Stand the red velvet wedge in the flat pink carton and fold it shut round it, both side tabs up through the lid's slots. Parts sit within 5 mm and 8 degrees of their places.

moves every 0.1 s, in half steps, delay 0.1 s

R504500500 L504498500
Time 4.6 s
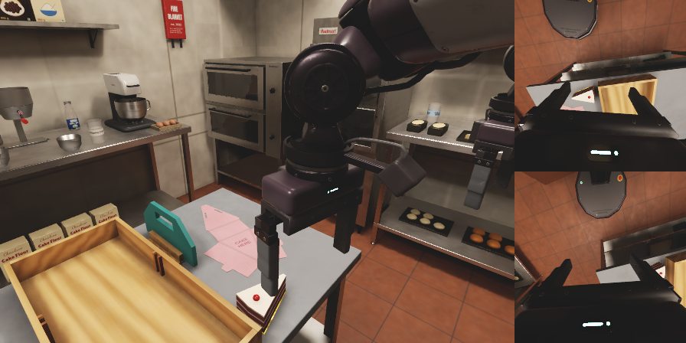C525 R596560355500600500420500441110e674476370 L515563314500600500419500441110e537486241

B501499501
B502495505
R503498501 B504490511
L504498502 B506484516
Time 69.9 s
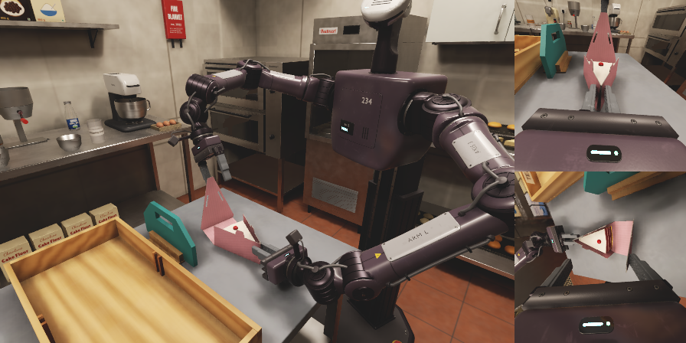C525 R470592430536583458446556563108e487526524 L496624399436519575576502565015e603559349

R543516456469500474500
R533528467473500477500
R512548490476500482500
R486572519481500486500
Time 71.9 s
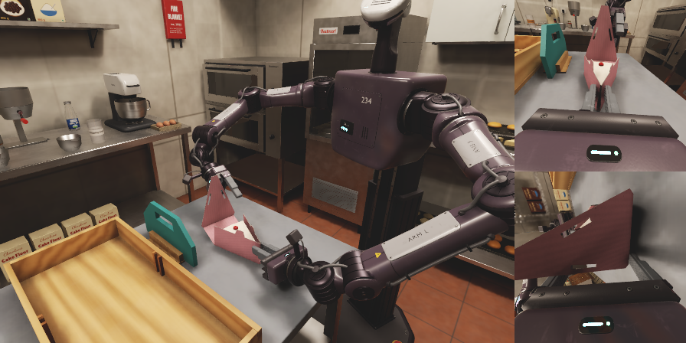C525 R478615437554554436465584541108e488550541 L496623399436519575576502565015e603559349

R532484468518498517500
R532490468516498514500 L499500506500500500497
R514496489504500502500
R484504527484500486500
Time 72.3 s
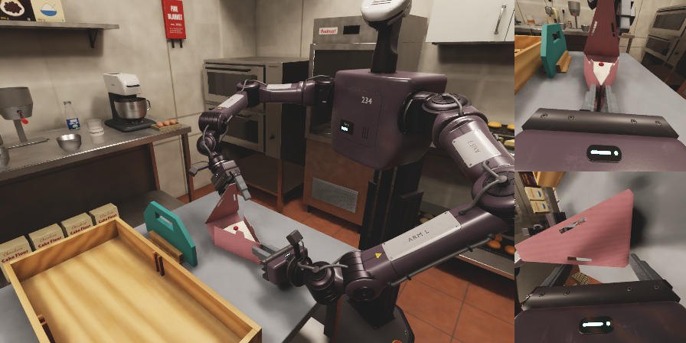C525 R483611432546569445455572552108e487544536 L496623399436519575576502565015e603559349

R462506555474498478500
R456502561475500480500
R462496555479500482500
R466496550480500484500 L504498502
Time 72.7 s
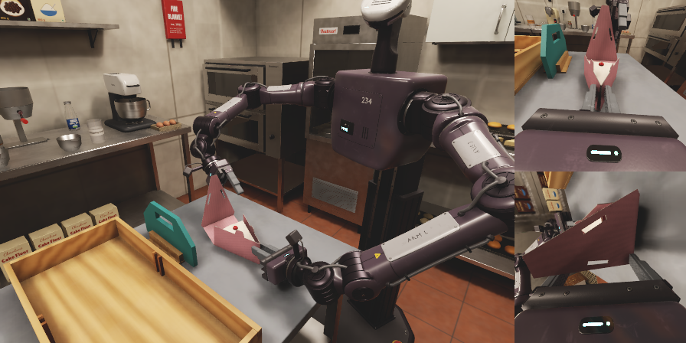C525 R478612438552559439461581545108e488548542 L496624399436519575576502565015e603559349

R456500557479500482500
R438506573476500477500
R427514554479500482500
R428522499490500492500
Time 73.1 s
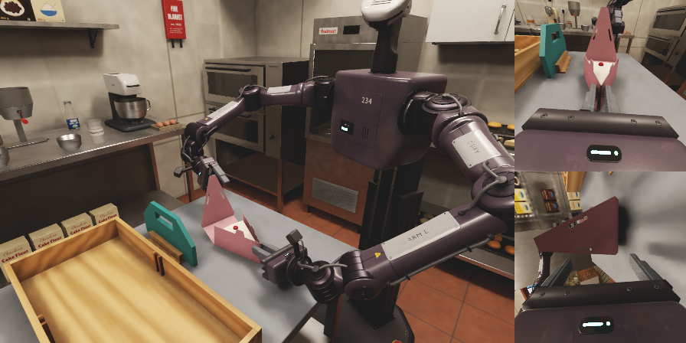C525 R466612453560538429476593529108e489550542 L496624399436519575576502565015e603559349

R462524448
R515520419502498503500
R549512417505500504500
R561502425506502506500
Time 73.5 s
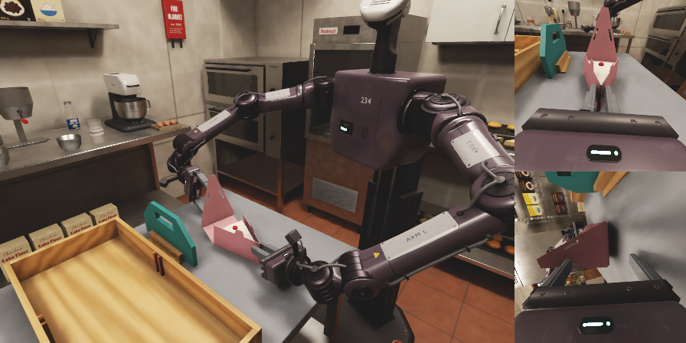C525 R457618445562533428478594525108e486554526 L496624399436519575576502565015e603559349

R556492438511502510500
R547482451516500514500
R536478460521500518500
R527484471526500522500
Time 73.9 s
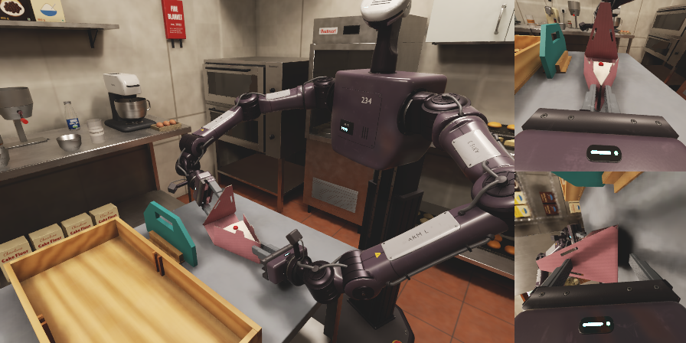C525 R469617431559543431472590532108e486555528 L496623399436519575576502565015e603559349

R522486479527500523500 L499498503
R521486482528500525500
R522490479529500524500 L500498504
R524496475531500526500 L500498504
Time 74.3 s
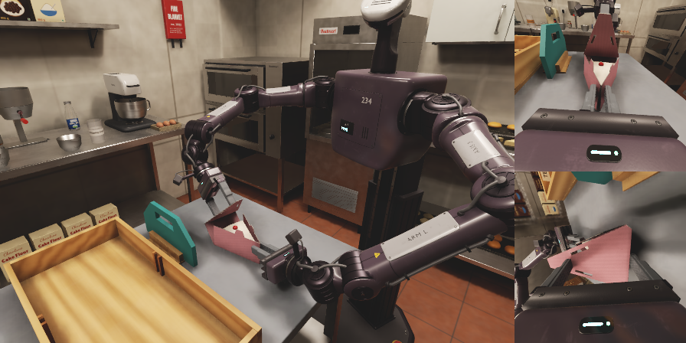C525 R473614426550562440459578547108e485547527 L496624399436519575576502565015e603559349

R526502474531500526500
R526506474528500525500 L499498506
R528510473527498523500 L497498507
R528514473525498520500 L496498509
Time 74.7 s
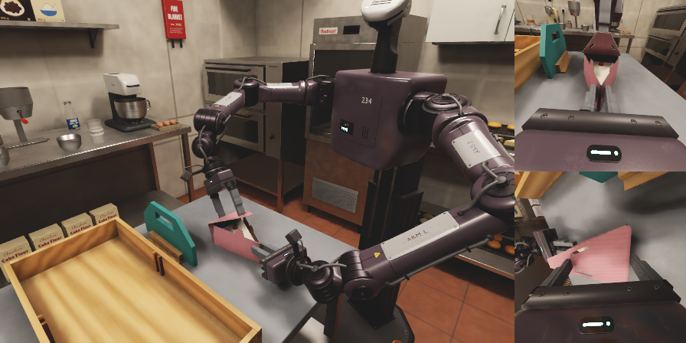C525 R478614420533585460445552565109e485539517 L496624400436519575576502565015e603559349

R525512477516498514500 L495498510
R520508483505498504500
hold
hold
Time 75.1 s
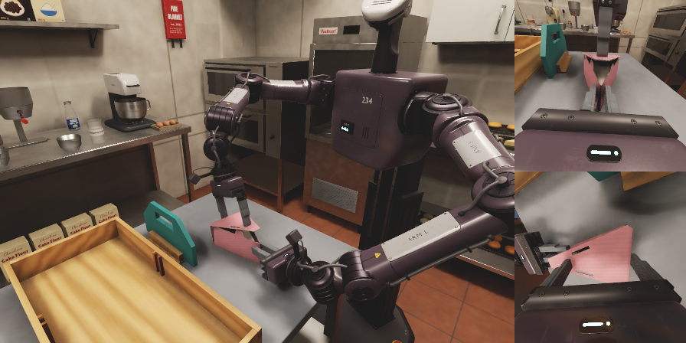C525 R481616417521594474439533572110e487535506 L496624399436519574576502565015e603559349

hold
L494498513500502500497
R515502490495498496500 L494498513502502499500
R515504490499498498500 L494498513504500495500
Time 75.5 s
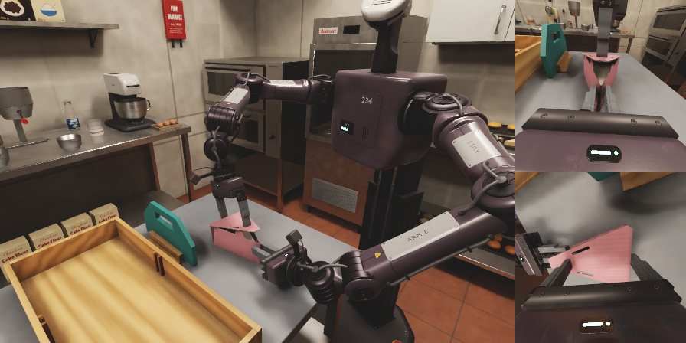C525 R481616417521594474439533572110e487535505 L496624399436519575576502565015e603559349

R515506490499498498500 L494498513504500495500
R515506490499498498500
R516504488
R519504485
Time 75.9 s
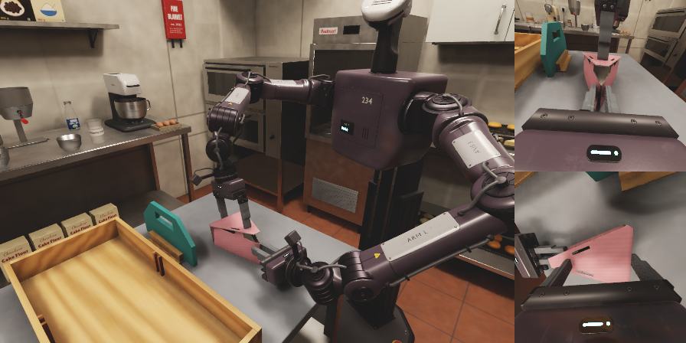C525 R481617417518596477439529573110e488534503 L496624399437519575576499565015e603559349

R520502483494498494500 L494498516
R521502482
R521502482
R521504482494496494500
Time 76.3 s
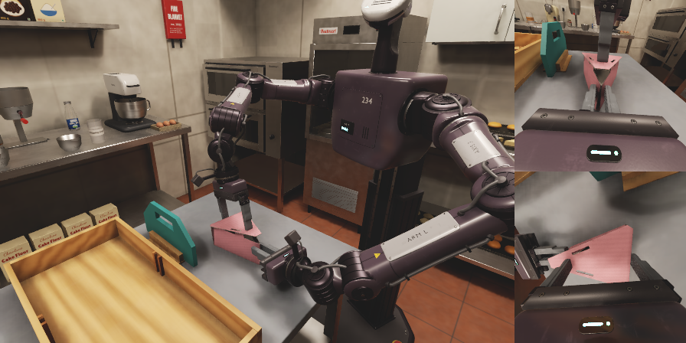C525 R482617415516596479438526574110e488534501 L496624399437519575576499565015e603559349

hold
R521504484
R519504488494498494500
R513504491
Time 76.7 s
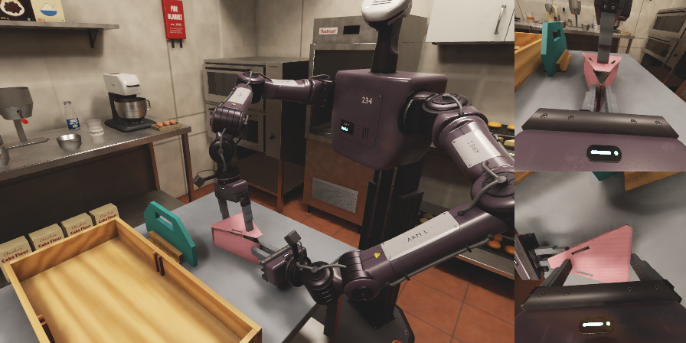C525 R482617415515597480438525574110e489533500 L496624399436520575576499565015e603559349

R511504495
R511506495494496494500
R513506491497496495500
R513506491498498497500
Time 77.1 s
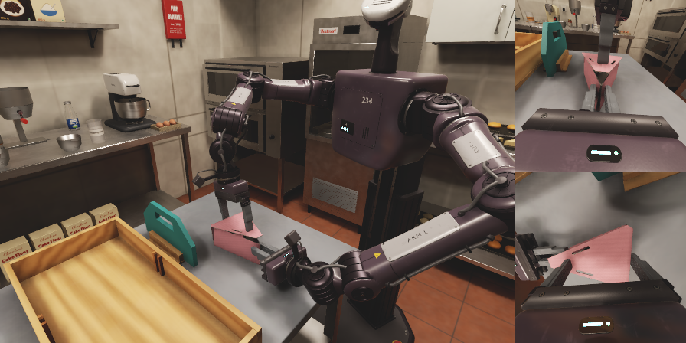C525 R482617415515597481437524574110e489533500 L496624399436519575576499565015e603559349

R515508490498498497500
R515508490498498497500
R516508488499498498500
R517508486499498498500
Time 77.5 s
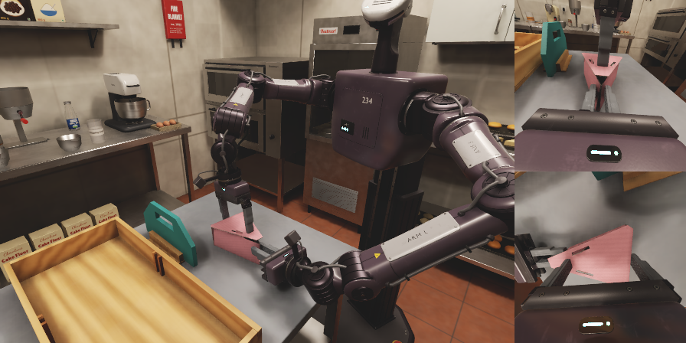C525 R482618415513598484437520575110e490533497 L496624399436519575576499565015e603559349

hold
R517506489494498494500
hold
hold
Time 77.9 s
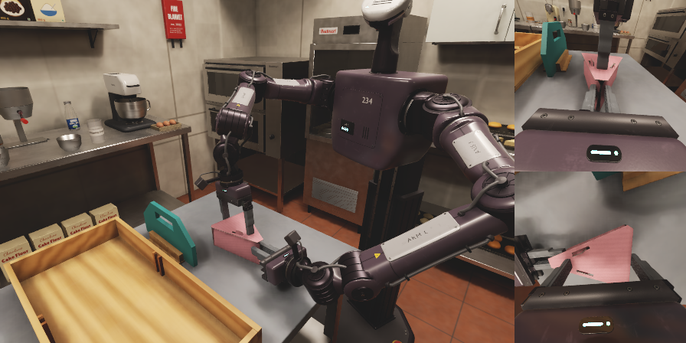C525 R482618415510599487437517576110e491532495 L496624399437519575576499565015e603559349

R517506486497498495500
R519508485499498498500
R519508485499498498500
R517508489499496498500
